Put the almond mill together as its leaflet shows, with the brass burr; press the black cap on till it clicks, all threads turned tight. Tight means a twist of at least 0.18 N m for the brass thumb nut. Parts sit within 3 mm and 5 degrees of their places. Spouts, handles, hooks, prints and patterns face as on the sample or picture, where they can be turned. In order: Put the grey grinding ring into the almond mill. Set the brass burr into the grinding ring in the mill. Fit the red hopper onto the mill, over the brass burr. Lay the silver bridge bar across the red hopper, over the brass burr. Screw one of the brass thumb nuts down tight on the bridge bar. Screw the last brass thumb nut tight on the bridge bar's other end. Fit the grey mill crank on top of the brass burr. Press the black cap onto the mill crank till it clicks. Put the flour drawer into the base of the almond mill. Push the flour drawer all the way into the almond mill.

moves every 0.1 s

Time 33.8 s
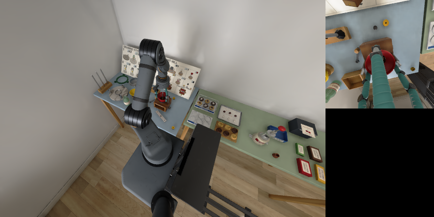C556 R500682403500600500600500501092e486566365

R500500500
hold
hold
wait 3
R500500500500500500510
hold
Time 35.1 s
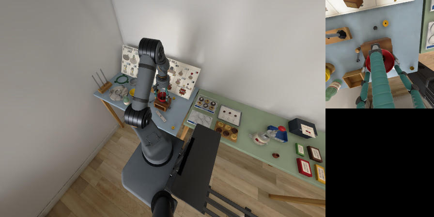C556 R500678403500600500600500501103e486564364

R500465497500498500500
R499460491500494500500
R497464477499488500500
R496474464499483500460
R496490456499481500460
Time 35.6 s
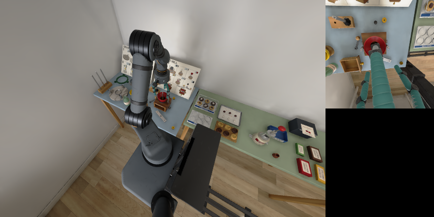C556 R499662394501600501598499518102e482552349

R496506454499479500460
R496521457499479500460
R496532464499480500463
R497541475499482500500
R498546486499485500500
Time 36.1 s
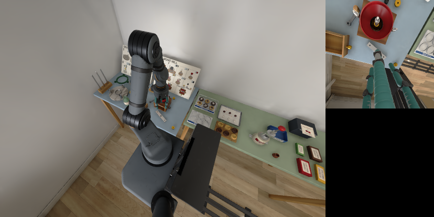C556 R497677373500600501583499555057e483551345

R499548494499491500500
R500548498
R500545500
R500539500
R500528500
